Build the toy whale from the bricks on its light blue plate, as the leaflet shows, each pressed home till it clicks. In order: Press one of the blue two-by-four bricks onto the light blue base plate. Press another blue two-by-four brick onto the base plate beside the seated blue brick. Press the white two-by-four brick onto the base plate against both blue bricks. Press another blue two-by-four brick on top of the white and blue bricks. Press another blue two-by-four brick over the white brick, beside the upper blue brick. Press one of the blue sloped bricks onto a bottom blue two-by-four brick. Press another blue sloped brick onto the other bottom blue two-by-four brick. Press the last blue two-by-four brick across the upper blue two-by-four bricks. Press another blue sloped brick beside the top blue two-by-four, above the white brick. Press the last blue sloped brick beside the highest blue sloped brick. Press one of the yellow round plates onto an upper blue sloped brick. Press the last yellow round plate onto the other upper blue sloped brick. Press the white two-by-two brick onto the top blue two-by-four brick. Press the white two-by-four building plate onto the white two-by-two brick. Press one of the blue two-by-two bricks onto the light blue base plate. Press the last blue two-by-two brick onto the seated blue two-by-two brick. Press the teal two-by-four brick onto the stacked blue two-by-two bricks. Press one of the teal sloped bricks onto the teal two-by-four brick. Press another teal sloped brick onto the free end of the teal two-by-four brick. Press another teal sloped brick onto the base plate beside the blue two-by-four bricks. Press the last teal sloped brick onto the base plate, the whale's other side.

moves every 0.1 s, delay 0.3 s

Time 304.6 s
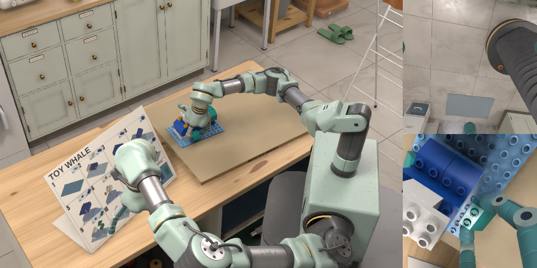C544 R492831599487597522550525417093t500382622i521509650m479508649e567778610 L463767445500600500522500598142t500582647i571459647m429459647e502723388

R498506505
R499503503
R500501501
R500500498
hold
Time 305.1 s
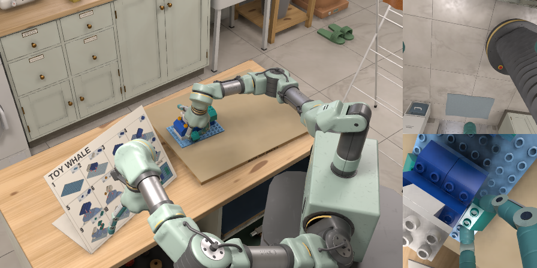C544 R491833601486596522550526418093t500382622i521509650m479508649e567779610 L463767445500600500522500598142t500582647i571459647m429459647e502723388

R502499498
hold
R503499500
R502500500
R501500500
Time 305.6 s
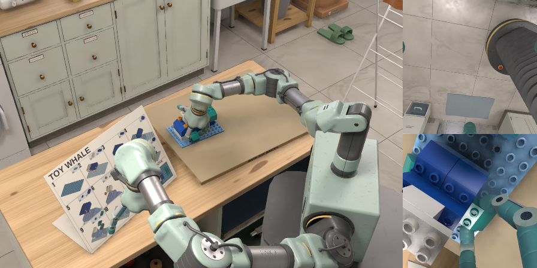C544 R491834600486596523550526418093t500382622i521509650m479508649e567780610 L463767445500600500522500598142t500582647i571459647m429459647e502723388

hold
hold
Ri508505500m492505500
Ri510506500m490506500
Ri509505499m491505499
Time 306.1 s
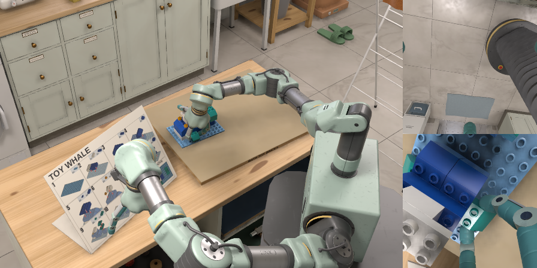C544 R492834601486596523550526418093t500382622i521509650m479508649e567780610 L463767445500600500522500598142t500582647i571459647m429459647e502723388

Ri510506499m490506499
Ri504502500m496502500
Rt500501501i501501501m499501501
Rt500500501i498499501m502499501
hold
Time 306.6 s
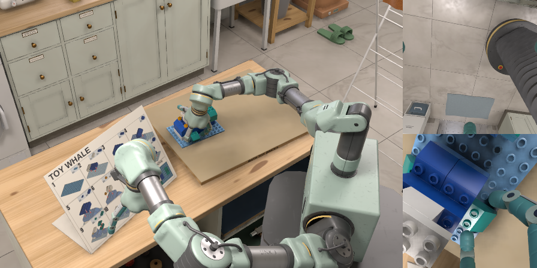C544 R492834601486596523550526418111t500383622i533516649m467515649e567780610 L463767445500600500522500598142t500582647i571459647m429459647e502723388

Rt500500501
Rt500502501i499500499m501501499
Ri500501499
Rt500499499
Rt500495495
R501498499
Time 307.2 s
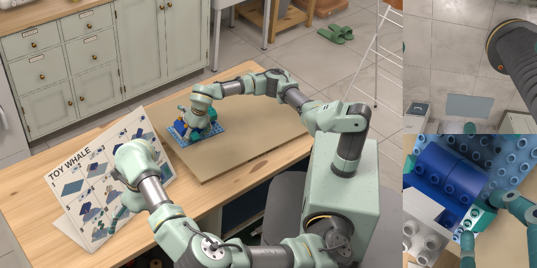C544 R491834601486596523550527418105t500388627i531515649m469515649e567780610 L463767445500600500522500598142t500582647i571459647m429459647e502723388

R501490499t500499499i500501499m500501499
R501482499i500502499m500502499
R500478499i500502498
R499480500t500501501m500502499
R499487500
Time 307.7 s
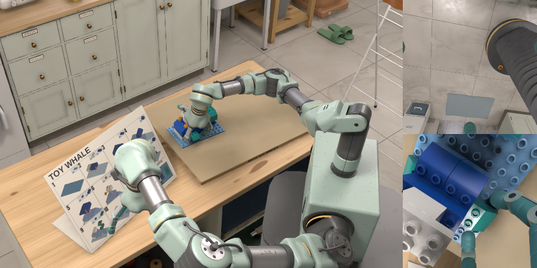C544 R491832601486596523550526418109t500382622i531516648m469516648e567779610 L463767445500600500522500598142t500582647i571459647m429459647e502723388

hold
hold
Rt500499499
hold
Ri491495500m509495500
